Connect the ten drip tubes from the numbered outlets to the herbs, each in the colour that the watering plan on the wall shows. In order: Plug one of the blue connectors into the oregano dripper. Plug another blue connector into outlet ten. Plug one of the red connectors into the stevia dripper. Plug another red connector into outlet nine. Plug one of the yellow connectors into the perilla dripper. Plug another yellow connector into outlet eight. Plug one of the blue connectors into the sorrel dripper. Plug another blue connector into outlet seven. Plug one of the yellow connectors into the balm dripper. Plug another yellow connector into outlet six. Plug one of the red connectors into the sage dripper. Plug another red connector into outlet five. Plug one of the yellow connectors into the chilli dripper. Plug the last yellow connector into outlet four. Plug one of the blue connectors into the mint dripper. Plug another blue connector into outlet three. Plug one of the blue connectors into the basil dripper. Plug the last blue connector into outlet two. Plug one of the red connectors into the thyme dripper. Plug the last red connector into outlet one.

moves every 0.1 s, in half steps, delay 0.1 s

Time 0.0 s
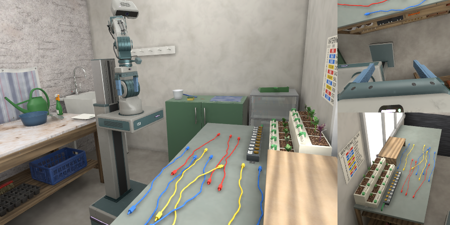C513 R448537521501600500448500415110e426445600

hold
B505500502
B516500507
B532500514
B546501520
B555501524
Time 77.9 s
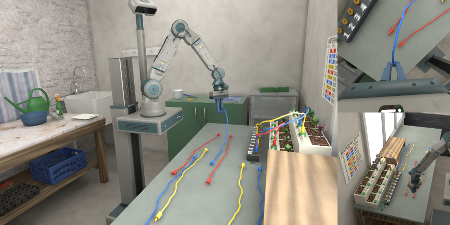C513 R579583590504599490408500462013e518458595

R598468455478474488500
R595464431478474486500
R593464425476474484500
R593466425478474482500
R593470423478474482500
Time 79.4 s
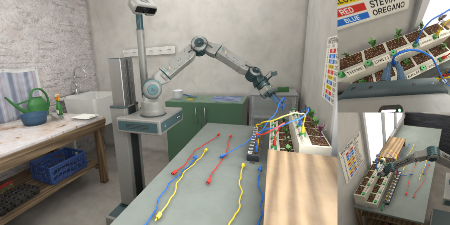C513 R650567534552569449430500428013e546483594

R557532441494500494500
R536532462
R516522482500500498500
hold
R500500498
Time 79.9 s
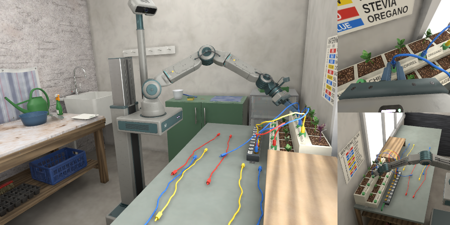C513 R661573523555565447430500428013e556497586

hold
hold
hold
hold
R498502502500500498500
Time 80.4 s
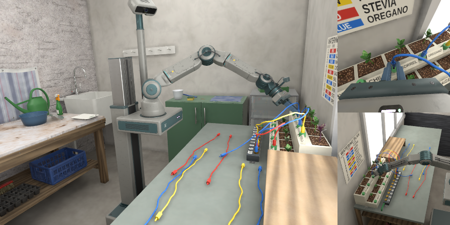C513 R661573523555565447430500428013e556497586

R498506506500500496500
R498510506
R500514502
R500520498502500500500
R500524498
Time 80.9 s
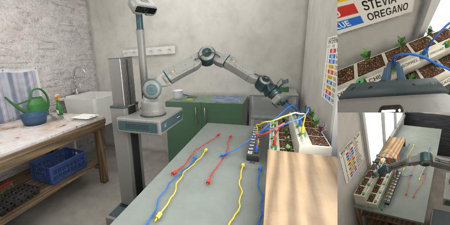C513 R661576524556564447430502428013e557498588

R498528500502500502500
R498534500502500504500
R498530500
hold
R498512500
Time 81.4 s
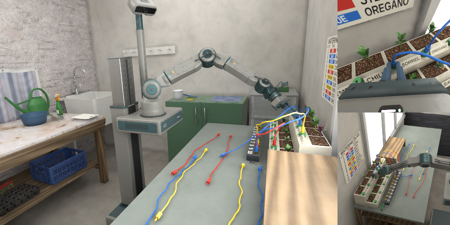C513 R661579524557564447431502428013e558501588

R498502500500500502500
R498500500
R498496500
hold
hold
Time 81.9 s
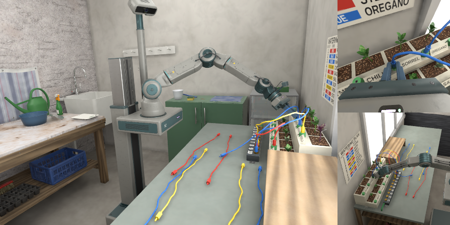C513 R661579524556564448431502428013e557500588

R498498500
R498500500500500500511
hold
hold
hold
R498496502
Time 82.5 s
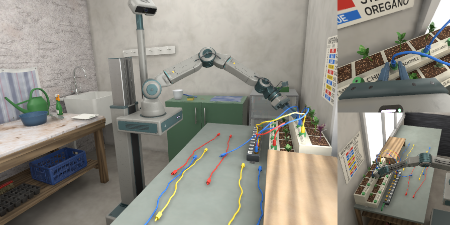C513 R661579524556564448431502428024e557500588

R484476516
R466454534
R445446557506494506500
R431456571512488512500
R425474573516484520500
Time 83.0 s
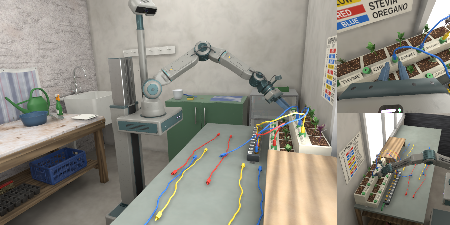C513 R653570533556567451433502426024e552490593

R425490577518480526500
R427500577520478528500
R427502577520476528500
R427504577518476528500
R425506573518476530500
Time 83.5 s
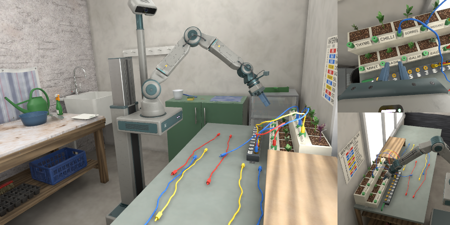C513 R634568552547584472447502415024e536470584

R419508561516476532500
R412508541514476532500
R412512501514478532500
R418516459512478532500
R429516427512478534500
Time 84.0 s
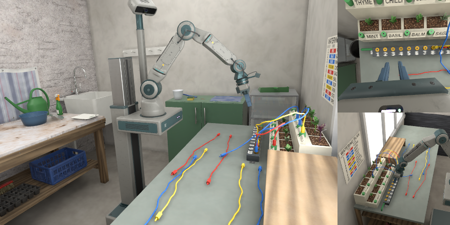C513 R612571561526596491465501406024e526463573

R439516417510476534500
R443516413508476534500
R445514413506476534500
R443514413506478534500e511528442
R443514413504478532500e513530446
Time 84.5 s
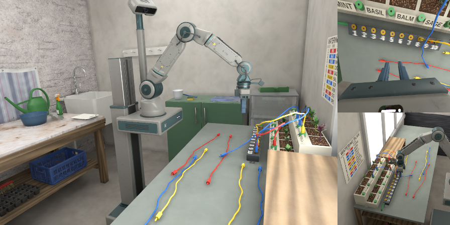C513 R596575540498600501485501401024e526466556

R443516413502478532500e516532454
R445516415498476534500e520534462
R445516415498476534500e522534466
R443516413496478532500
R443522415496478532500
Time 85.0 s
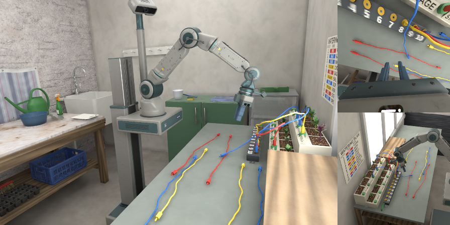C513 R581579517468595499506501400024e530474544

R447534422494476532500
R455556434492476532500
R464576450490478532500
R476594472492480528500
R488600488492484522500
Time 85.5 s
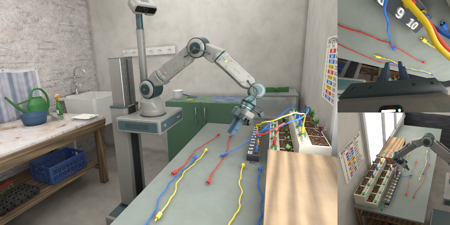C513 R569592500444582486525500403024e538487538

R492586498494488512500
R496564500
R498534500
R500512500500500500500
hold
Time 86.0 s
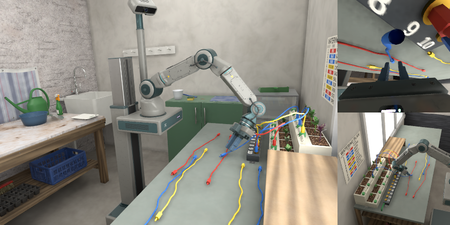C513 R568609499439577479532500405024e547501537

hold
R492502498502496492500
R482504498506494484500
R474502496510492478500
R472506496510490476500
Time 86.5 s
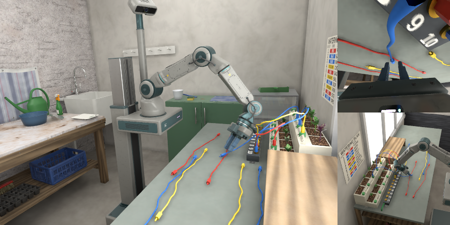C513 R565610499445581480535500406024e545498537

R476514496508492480500
R484520498506494488500
R492522498
R498520500
R498512500
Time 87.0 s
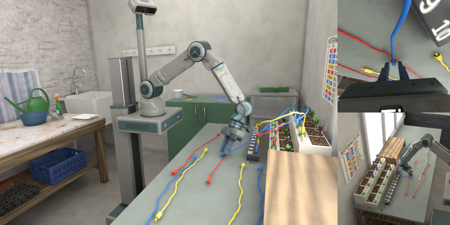C513 R561614498456588481540500408024e539492533

hold
hold
R500500500500500498476
hold
hold
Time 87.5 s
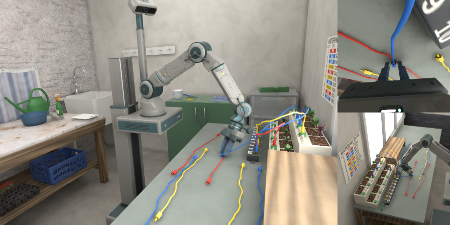C513 R561615498457588481540500408012e539493533

hold
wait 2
R502472502502506496500
R504448502504510490500
R510442506508516482500
R516454510510522476500
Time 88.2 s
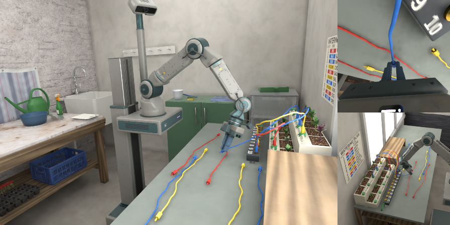C513 R561608498461591485536499407011e536488533

R524462514510524470500
R528468518508524468500
R532474520508524468500
R534480520506524470500
R536484522506524468500
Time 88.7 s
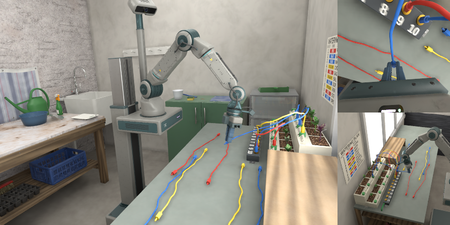C513 R569600502485599497515500401011e525478531

R536486524504522468500
R536490524502522468500
R538490524500524468500
R538490524500524466500
R536488524498522466500
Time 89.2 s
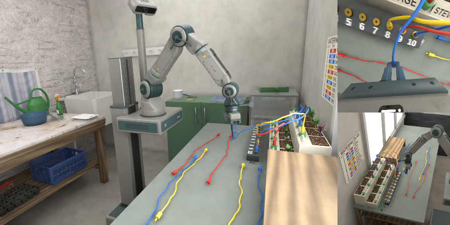C513 R578597508513599499493500400011e518472532

R536490524496522468500
R538490524494524468500
R536490524494524468500
R536490524494522468500
R538492524492522470500
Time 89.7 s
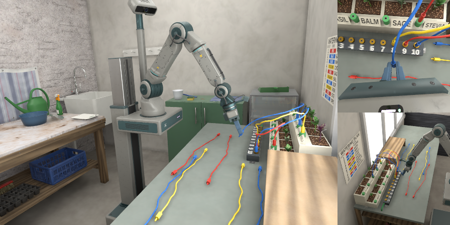C513 R588594514540591489473500404011e517468538

R540496522490522470500
R544498520486516468500
R546502518486510464500
R550512512486504464500
R552520504486502464500
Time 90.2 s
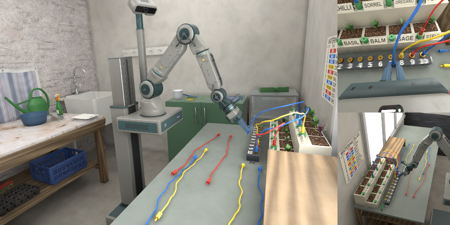C513 R599593519562574473459500409011e527469548

R550528496488500474500
R544532490492500484500
R528522490496500492500
hold
hold
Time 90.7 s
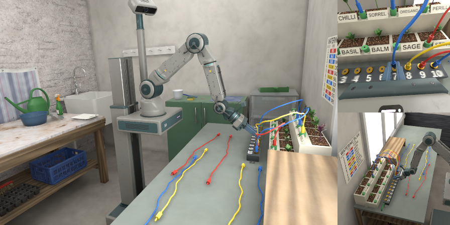C513 R610600518573560467459500409011e538481545

hold
hold
hold
hold
hold
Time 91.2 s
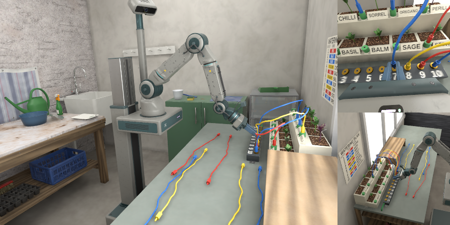C513 R609600518573560467459500409011e537481545

hold
R502504500
R502508498
R502514498
R500516498
R500520500
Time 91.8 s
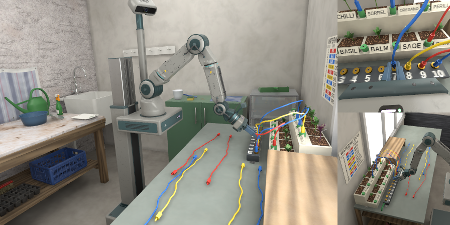C513 R610602517573560467459500409011e538483544

R500524500502500502500
R500528500
R500532500502500504500
R500530500
R500518500
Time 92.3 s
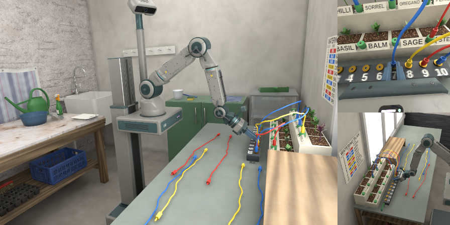C513 R610606517573560467459500409012e541487542

R500510500502498504500
R498502502502498502500
R498498502
R498496502500500500500
hold
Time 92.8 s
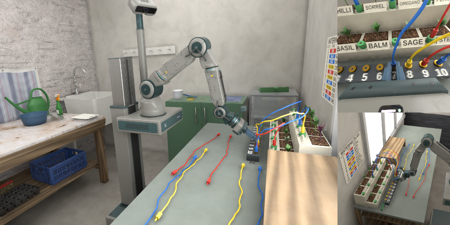C513 R610606517573560468459500409011e540486542

hold
R498498502
R498500500500500500513
hold
R500500500
hold
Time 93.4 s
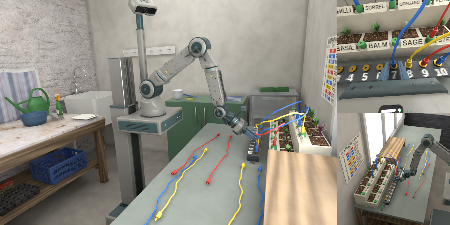C513 R609606517573560467459500409024e541486542

R496496502
R476478508
R454460512502502504500
R444452503508510512500
R446456485516518520500
R456466468522522522500
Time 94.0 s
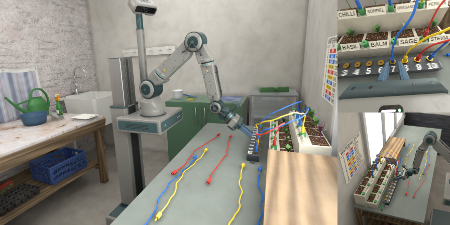C513 R602599519570563467457501410024e535478545

R464476458524522522500
R472482452526522520500
R476484450528522518500
R478488450530522516500
R482488450530522514500
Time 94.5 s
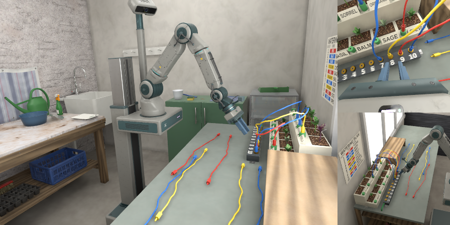C513 R593593509551581472439511421024e523468544

R482488450530522512500
R482488452530522510500
R480490452530524508500
R480490452530524508500
R480490452528526508500
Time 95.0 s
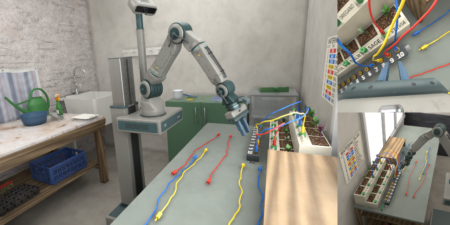C513 R587589496538591487423524440024e516469534

R482490452528526508500
R482490454526528510500
R480490454526528510500
R482490454526528512500
R480490452526528512500
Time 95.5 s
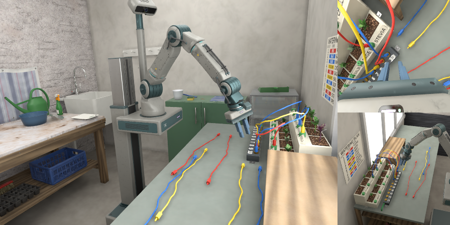C513 R582587484530595502410529467024e514473527

R482492454526526514500
R480492454524526514500
R482494454526526514500
R482498454526526514500
R480506454528524514500
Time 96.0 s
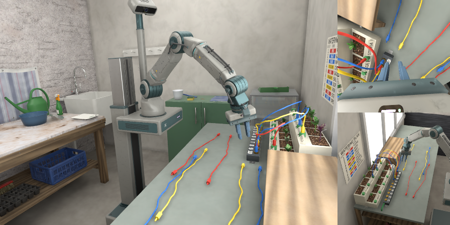C513 R577584472522596519403523496024e516482519

R482516458528524514500
R486530466528524512500
R490542474530524510500
R494550486532522506500
R496554494532522504500
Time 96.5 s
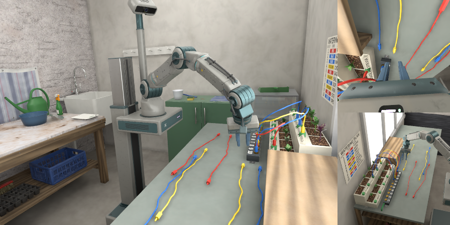C513 R573590462517590539403509522024e518501507

R500558500530524500500
R502560504528524498500
R500562504522516498500
R502556506512510498500
R502536504
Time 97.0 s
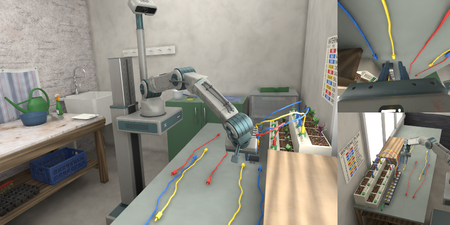C513 R572605462526578557409500541024e517523498

hold
R500500500500500500500
hold
hold
R506502520
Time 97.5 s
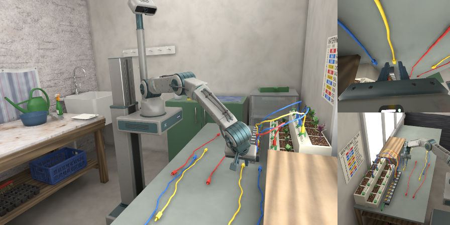C513 R573609463527577558410500543024e516527497

R514508538500498500500
R516516538
R510524526
R504524514
R502520506
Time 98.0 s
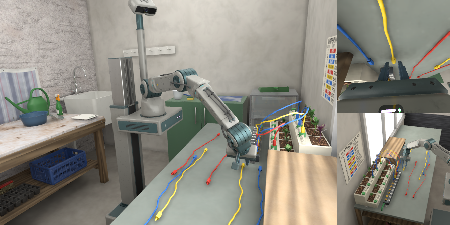C513 R575613469527577558409500542024e518523499

hold
R500504500
R500500500
R500500500500500500476
hold
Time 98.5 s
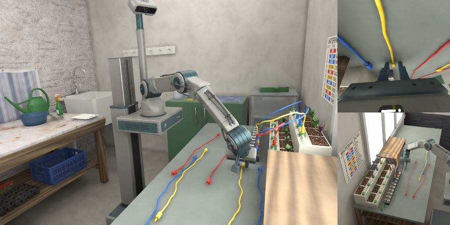C513 R576615470527577558409500542024e519525499

hold
hold
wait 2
R490470504500498500500
R478440512498496500500
R466416526494488502500
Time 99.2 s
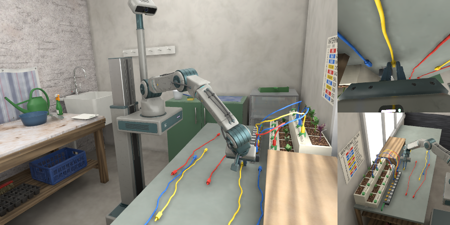C513 R574612470527577558409500542013e518523499

R458416544490478504500
R455432564484470506500
R451452584480468506500
R451472596478468506500
R453486600478466506500
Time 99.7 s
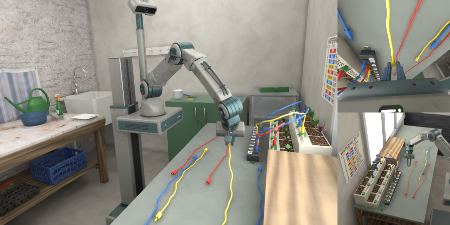C513 R563595486512585552402501522013e516494510

R453494600478466504500e491416572
R453494600476468502500e485422574
R453492600476468500500
R457492602476468498500
R467494602478468498500
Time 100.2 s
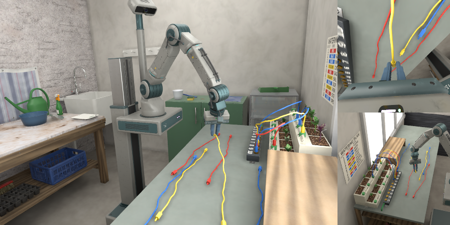C513 R552593512498594534400500493013e513472529

R477494604478470496500
R495496604478470496500
R511496604478470494500
R529498602478470492500
R541498600478468490500
